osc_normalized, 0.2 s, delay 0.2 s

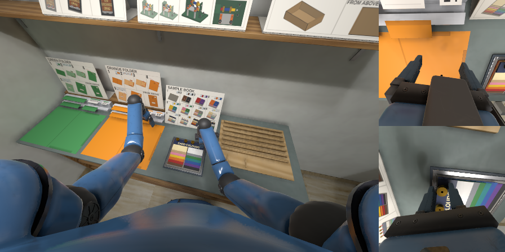R 520 -55 48, 0 0 -100, -99 -11 0, 33. L 635 339 112, 8 -1 -100, -36 -93 -2, 94. Base. Camera 103 4 833, 58 3 -81, 6 -100 0

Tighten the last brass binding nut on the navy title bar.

[-0.007, 0.000, -0.004, 0.000, 0.001, 0.680, 0.29, 0.000, 0.000, 0.000, 0.000, 0.000, 0.000, -1.00, 0.000, 0.000, 0.000]
